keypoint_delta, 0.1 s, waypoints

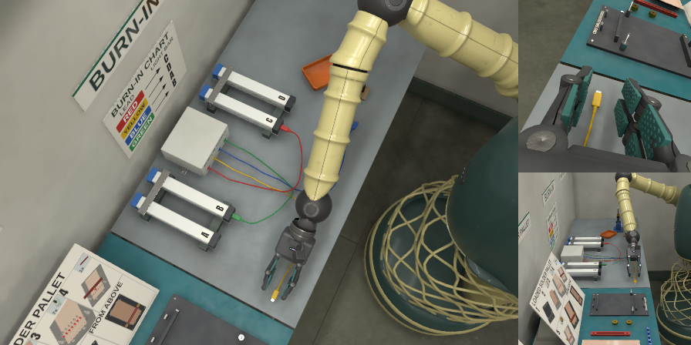R 27 1251 162, -37 57 -73, -89 0 45, 40. Camera 1307, -1 94 35, 100 2 0

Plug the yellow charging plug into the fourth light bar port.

R500510490489500505511500494
